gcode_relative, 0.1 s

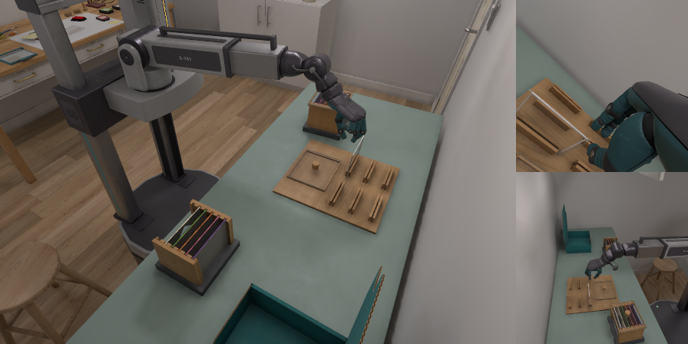R 796 54 164, 12 -12 -99, 99 1 12, 16, tips 14 32 122, 24 62 123, 6 63 122, -8 32 78, -18 32 70. Base. Camera 946 -758 747, -37 63 -69, 87 50 0

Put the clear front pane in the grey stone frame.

G91 G1 X5.8 Y11.8 Z-6.8 A0.1 B1.7 C-0.1 S16.1
